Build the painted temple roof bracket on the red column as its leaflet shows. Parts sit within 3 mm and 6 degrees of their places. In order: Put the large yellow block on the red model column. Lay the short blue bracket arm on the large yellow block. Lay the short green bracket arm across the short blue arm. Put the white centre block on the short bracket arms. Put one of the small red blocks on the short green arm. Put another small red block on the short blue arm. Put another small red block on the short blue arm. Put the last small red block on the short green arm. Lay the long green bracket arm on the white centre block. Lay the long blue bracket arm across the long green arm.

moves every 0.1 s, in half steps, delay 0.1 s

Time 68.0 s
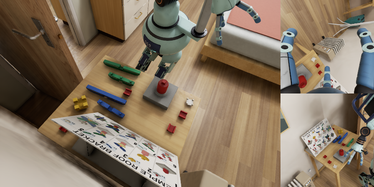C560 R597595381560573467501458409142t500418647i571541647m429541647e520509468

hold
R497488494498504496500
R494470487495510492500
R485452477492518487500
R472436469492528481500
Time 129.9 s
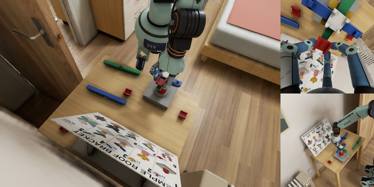C560 R530626335493599489586500449030t500463647i513508647m486508646e533518415

R500508502
R500508502
R500510500
R500512498
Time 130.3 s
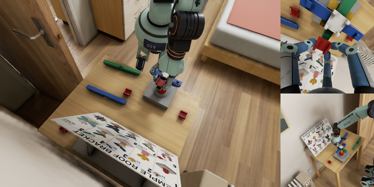C560 R530628335493599489586500449030t500463647i513508647m486508646e533518414

hold
R500504502
hold
hold
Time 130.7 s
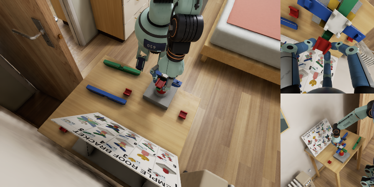C560 R530630335493599489586501449029t500463647i513508647m486508646e533518414

Rt500491500i508505500m492505500
Rt500484499i507504499m493504499
Rt500481499i507504499m493504499
Rt500492500i508505500m491505500
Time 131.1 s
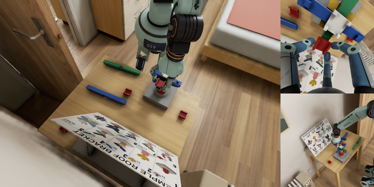C560 R530630335493599489586500449041t500455646i517510646m482510645e533518414

Rt500504501m494504501
Rt500509501i504502501
Rm500500501
hold
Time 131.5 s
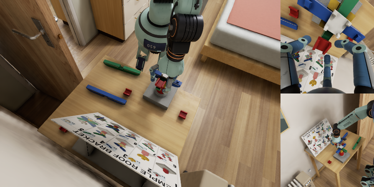C560 R530630335493599489586500449055t500451647i524515646m475515646e533518414

Rt500502500
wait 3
R500498500
R500492498
R502474496500502500500
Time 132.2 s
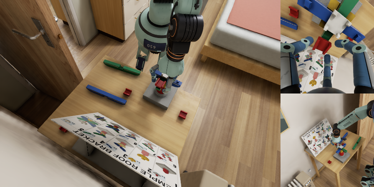C560 R530630335493599489586500449052t500455647i525515647m476514646e533518414

R505460487502508500500
R520462462508526495500
R539474435511544493500
R554504424513562488500
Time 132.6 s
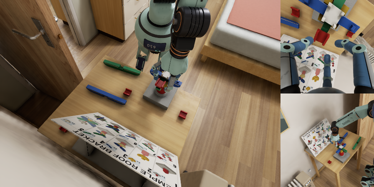C560 R532623331494599492581500441052t500455647i525515647m476514646e534519412

R564532424512576483500
R563552437510582481500
R559568449507584477500
R551580466503582475500
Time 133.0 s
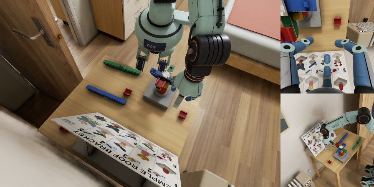C560 R545628316504600503538501408052t500455647i525515647m476514646e537532395

R544590481499580476500
R534598500496576478500
R524594513494566483500
R513582523494550487500
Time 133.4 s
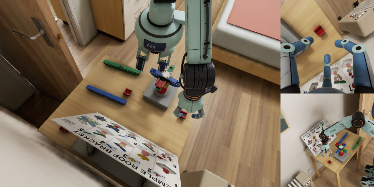C560 R556647311521598496480501402052t500455647i525515647m476514646e537540387

R503558524495532491500
R498530514
R499510506498504498500
hold
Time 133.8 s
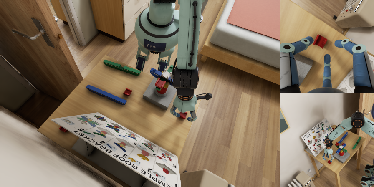C560 R557660315526596487454500411052t500455647i525515647m476514646e537541387

R500500500
Rt500494500i492495500m508495501
hold
Ri491495500m508495500
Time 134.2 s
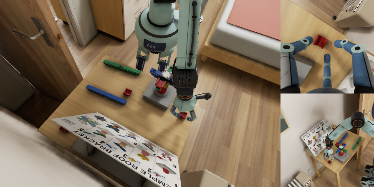C560 R557660315526596487454500411049t500452647i521513647m479512647e537541387

Ri495497500
hold
hold
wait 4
R498516498
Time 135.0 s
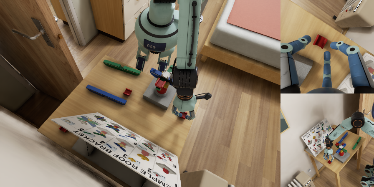C560 R557660315526596487454500411041t500449647i515509647m485508647e537541387

R498530496
R498534496
R500534500
R500530502
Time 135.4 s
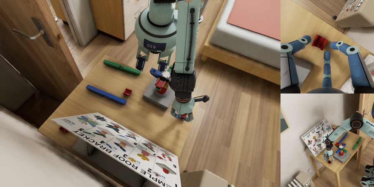C560 R557665314526596487454500411041t500449647i515509647m485508647e537544384

R500524502
R502516502
R502512502
hold
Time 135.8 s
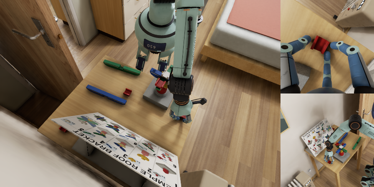C560 R557670314526596487454500411041t500449647i515509647m485508647e537547382

hold
hold
Rt500515500i498499500m502499500
hold
